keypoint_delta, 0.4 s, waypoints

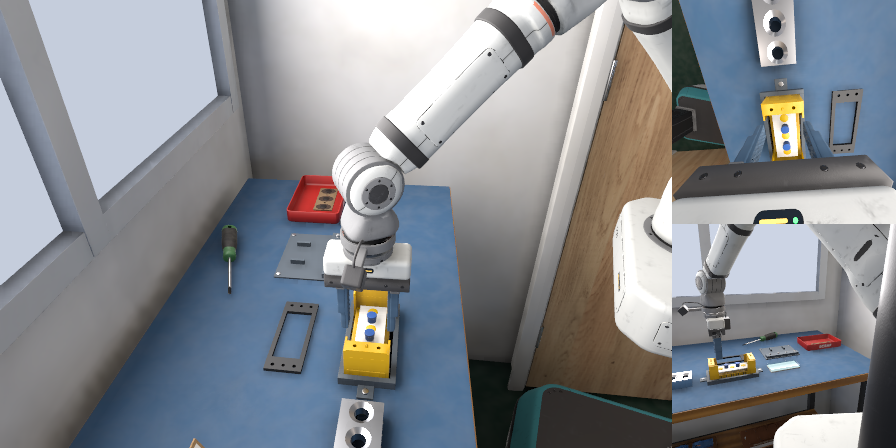R 30 479 498, 1 100 1, -99 1 15, 54. Camera 1371, -2 54 84, 100 3 0

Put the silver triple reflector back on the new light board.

R483533383515499497485500501
